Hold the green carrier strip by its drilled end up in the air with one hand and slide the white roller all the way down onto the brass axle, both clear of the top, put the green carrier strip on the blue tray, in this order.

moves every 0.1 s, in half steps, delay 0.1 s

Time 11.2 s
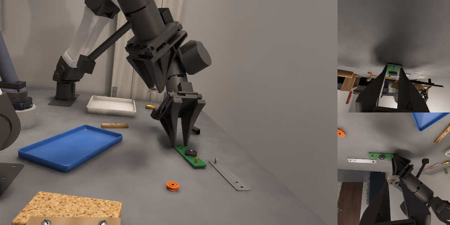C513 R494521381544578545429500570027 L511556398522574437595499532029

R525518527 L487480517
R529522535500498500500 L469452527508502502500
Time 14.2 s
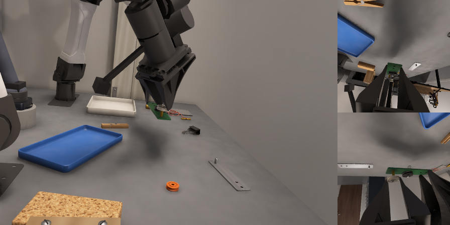C513 R499531387542578546429497570027 L492534409510578438597506523029

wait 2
R498510502500502506500
R498516502498504506500
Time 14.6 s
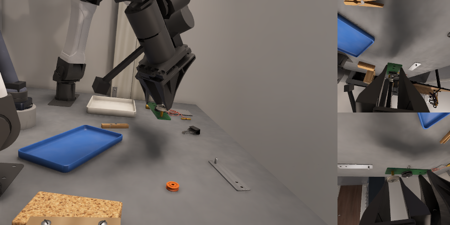C513 R499531387541578547429496570027 L492534409510578438597506523029

hold
R500510500500504504500 L498496498
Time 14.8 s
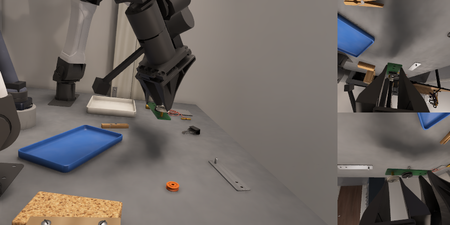C513 R499532387541579546429496570027 L492534409510578438597506523029

hold
hold
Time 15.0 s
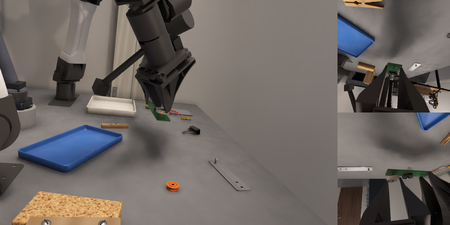C513 R499533387540579546429495571027 L492534409510578439597506523029

R504504500504506496500
R506504502508508492500
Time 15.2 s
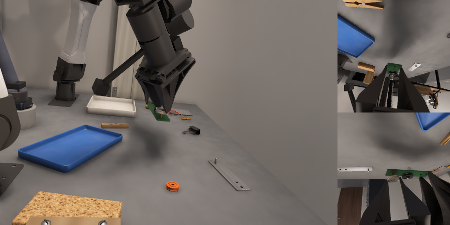C513 R499533387540580545430495571027 L492534409510579439597507524029

R504510504
R504512504508504494500
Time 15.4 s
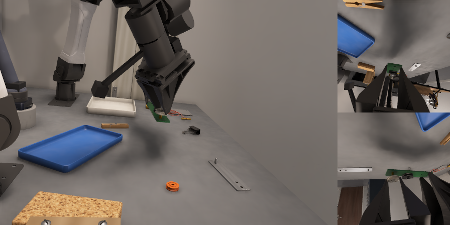C513 R499533387541578546430494571027 L492534409509579439597507523029

hold
R508502504
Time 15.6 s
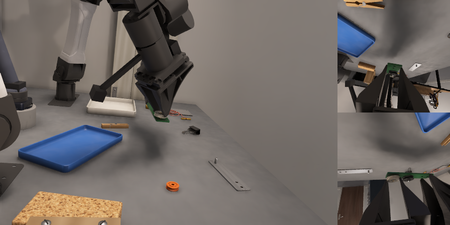C513 R498535387542578547431494572027 L492534409509578439597507523029

R506498506
hold
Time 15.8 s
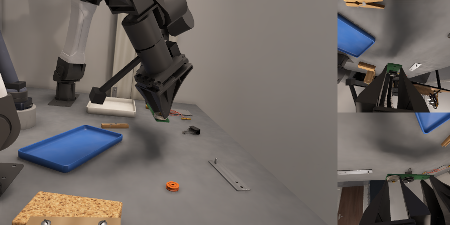C513 R498535387542577547431494572027 L492534409509578439597507523029

hold
R506498504
R506500504
hold
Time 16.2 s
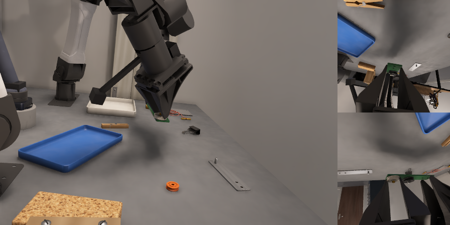C513 R498536387542577547431494572027 L492534409509578439597507523029

R506498504502502498512
hold
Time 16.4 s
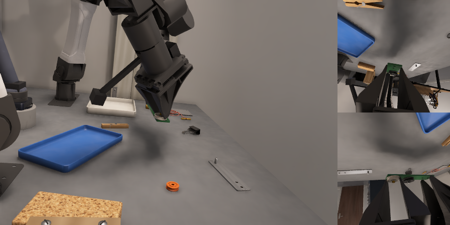C513 R499536387543577548431494572027 L492534409509579439597507523029

R504498502
hold
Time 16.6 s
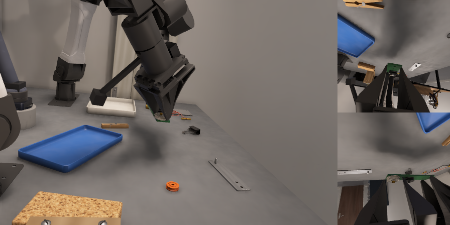C513 R499536387543577548431494572039 L492534409509578439597507523029

R504494502
R500478496
R499458486
R496442456500506496500
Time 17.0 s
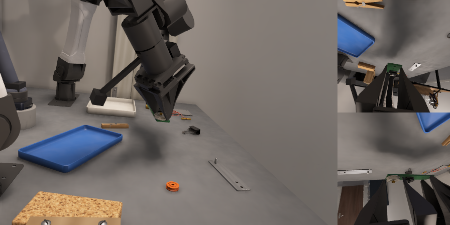C513 R499535387543577548431494572039 L492534409509578439597507523029

R495436424498510496500 L498496494
R492440396494514496500 L483502487496508498500
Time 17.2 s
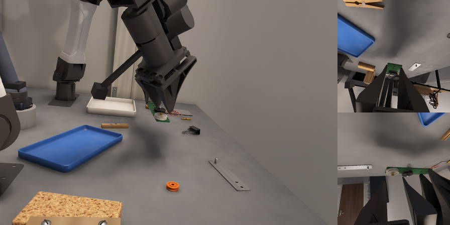C513 R500530386546574549432494573039 L492534409509578439597507523029

R493446384492512498529 L463508476496514498500
R490456392490510498500 L437514463492522496500
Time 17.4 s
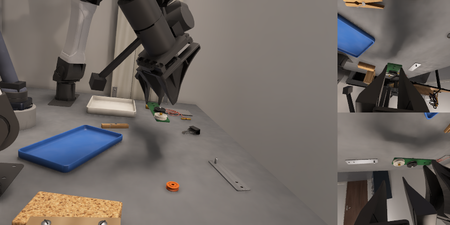C513 R501525380550572547435495576039 L492535409509578439597507523029

R488466405492506500500 L420516449490528494500
R485478429492502502500 L412518438488532492500
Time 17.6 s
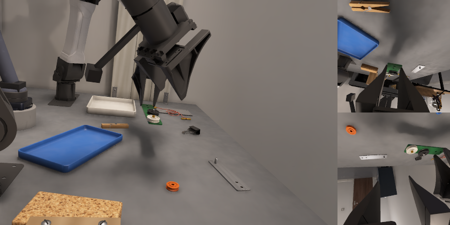C513 R502521373554571544439497579065 L489536408507579439598507521029

R484486447 L413518432486534491500
R485492469496496504500 L411518430484534489500
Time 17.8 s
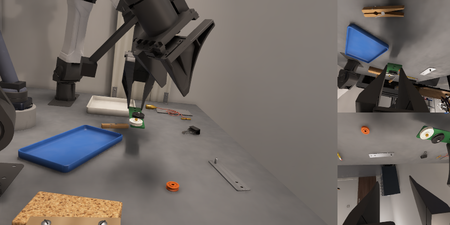C513 R502517365557571541442500582068 L479538404501578438599508512029

L411518430484532489500
L421520437484526491500
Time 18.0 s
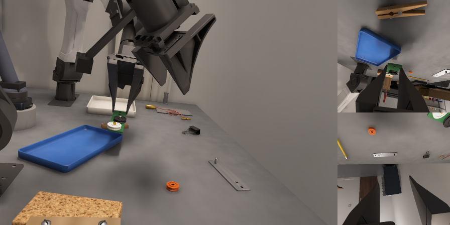C513 R502516361557572539443500582068 L472541400496577437600507503029

L438520443486518491500
L460518454
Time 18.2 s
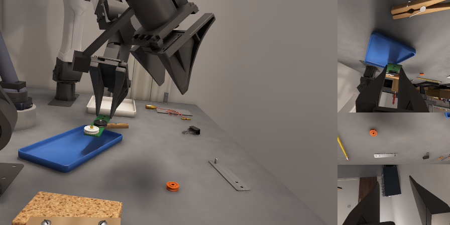C513 R501516361557572540442500582068 L466543397493576436600506496029

L475512463
R496500500 L491506474
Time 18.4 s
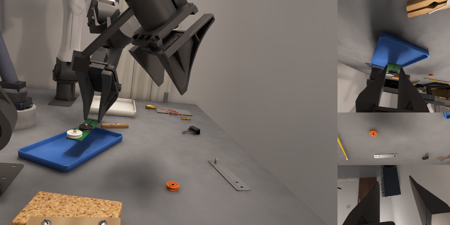C513 R501516361556573540442500581068 L459545393489575435599505490029

hold
hold
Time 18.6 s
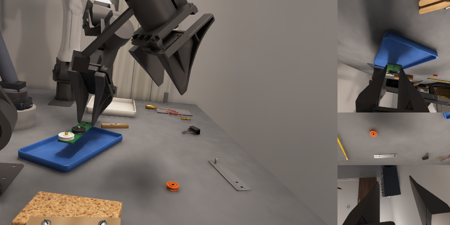C513 R501516361556573540442500581068 L457547391489574434599504489029

hold
L504504494496498498500
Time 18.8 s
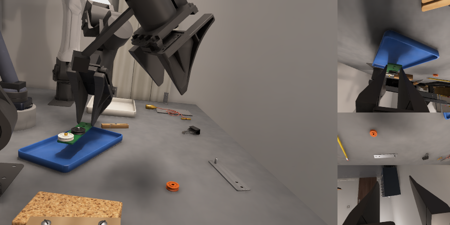C513 R501516361556573540442500581068 L457547390490574433599504489029

L502514498
L500528498498500498500
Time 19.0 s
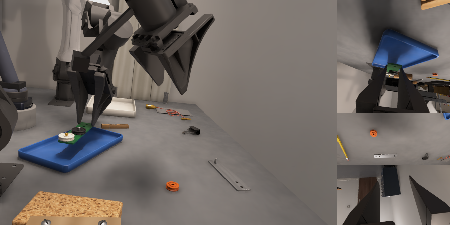C513 R501516361556573540442500581068 L457547390491574433599503489029

L500536496496502498500
L502536494
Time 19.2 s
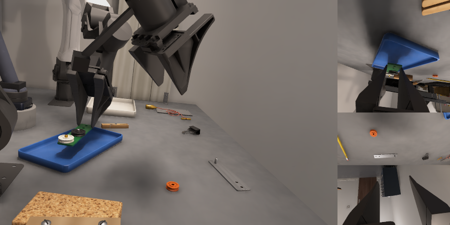C513 R501516361556573540442500581068 L457548391490574433599503489029

L506530490
L509518486492502494500
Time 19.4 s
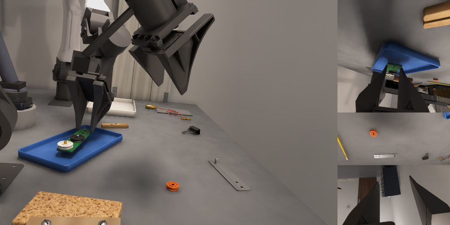C513 R501516361556573540442500581068 L456552391490574434599504489029

hold
hold
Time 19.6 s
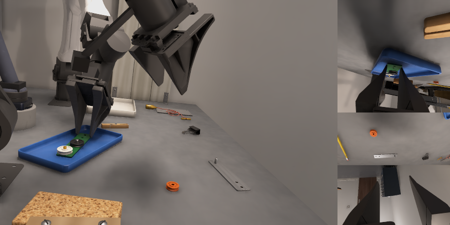C513 R501516361556573540442500581068 L456554391490574434599504489029

hold
L504500492
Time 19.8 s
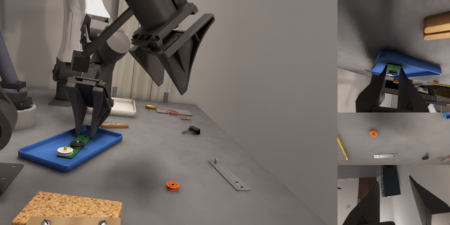C513 R501516361556573540442500581068 L457554391491573433599503489029

hold
hold
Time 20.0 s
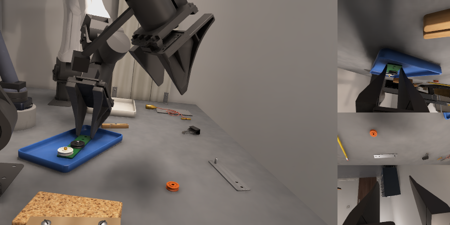C513 R501516361556573540442500581068 L457554390491573432599502489029

hold
L504498496498500498512
hold
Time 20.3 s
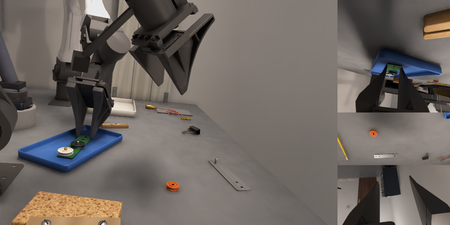C513 R501516361556573540442500581068 L457555390491573432599502489029

L502498494
L502494496
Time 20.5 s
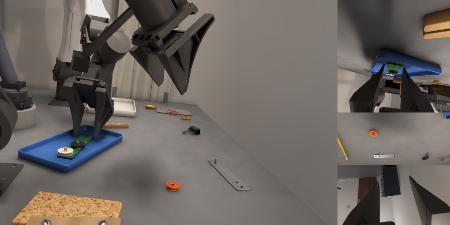C513 R501516361556573540442500581068 L457554390491573432599502489040

L504476500
L504454506
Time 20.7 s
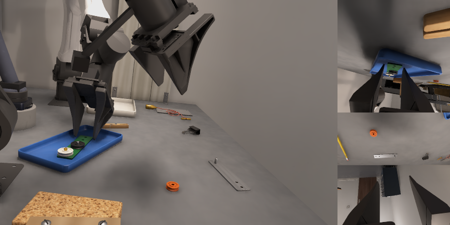C513 R501516361556573540442500581068 L457554390491573432599502489041

L497424520498496498500
L484406537500490500534
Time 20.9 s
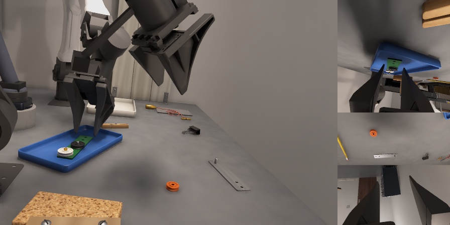C513 R501516361556573540442500581068 L458551390492572431599501490041

L469398561504482504500
L459402576506474508500
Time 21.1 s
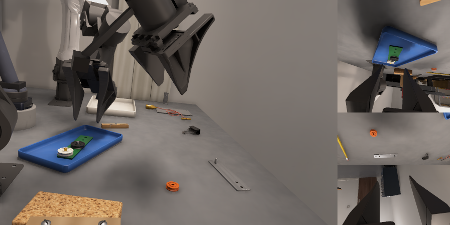C513 R501516361556573540442500581068 L458542391495570428600498491059

L457418580510470510500
L459436574512472512500
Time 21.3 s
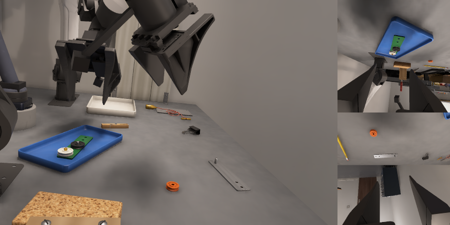C513 R501516361556573540442500581068 L455533395499568427600497495075

L465458565513474513500
L474472553512480510500
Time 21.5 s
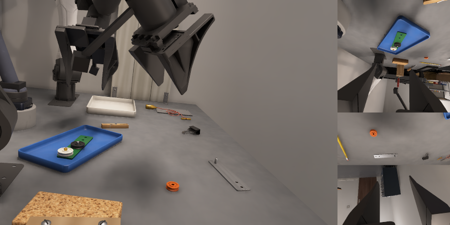C513 R501516361556573540442500581068 L453527400502569427600499501075

L480486537
L489496526508490506500
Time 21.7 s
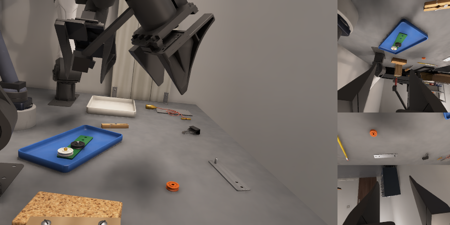C513 R501516361556573540442500581068 L451525403504570428600500506075

hold
hold
